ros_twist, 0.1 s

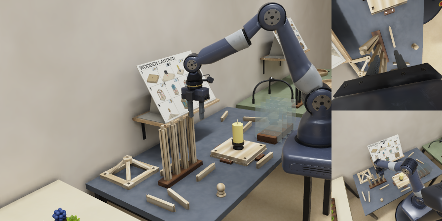R 516 137 990, 1 0 -100, -98 19 -1, 42. Base. Camera -58 1351 1462, 49 -82 -31, -87 -48 -9

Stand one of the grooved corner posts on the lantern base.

twist: {linear: {x: 0.127, y: -0.097, z: 0.174}, angular: {x: 0.04, y: 0.07, z: -0.14}}
gripper: {position: 0.042}
cmd_vel: {linear: {x: 0.000, y: 0.000}, angular: {z: 0.00}}
